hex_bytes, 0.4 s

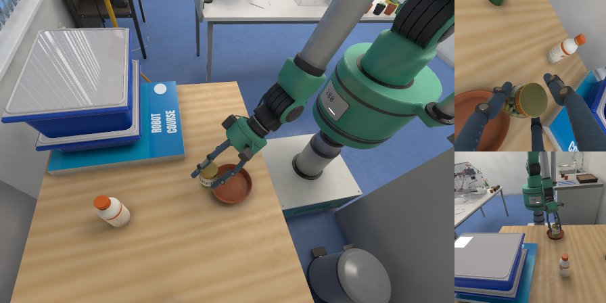R -11 558 275, -63 70 -34, -62 -71 -33, 70. Camera 690, 8 84 54, 100 -10 0

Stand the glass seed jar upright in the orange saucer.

99066F69180A8A574888B
